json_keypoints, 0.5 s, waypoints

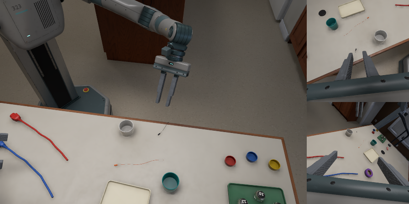R 591 -410 212, 49 73 -48, 86 -33 38, 128. L 788 98 133, 19 -55 -81, -95 -30 -2, 30. Camera 1122 -336 812, -42 47 -78, 75 67 0
{"right": {"points": [532.0, -496.9, 270.3, 526.5, -385.5, 184.1, 654.5, -433.6, 240.8]}, "left": {"points": [764.3, 164.4, 230.3, 763.8, 90.5, 132.5, 811.6, 105.6, 133.7]}}

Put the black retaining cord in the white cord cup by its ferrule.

{"right": {"points": [532.0, -497.0, 270.3, 526.5, -385.5, 184.1, 654.4, -433.6, 241.0]}, "left": {"points": [820.5, 102.6, 150.5, 798.2, 40.4, 47.2, 848.4, 42.5, 47.3]}}
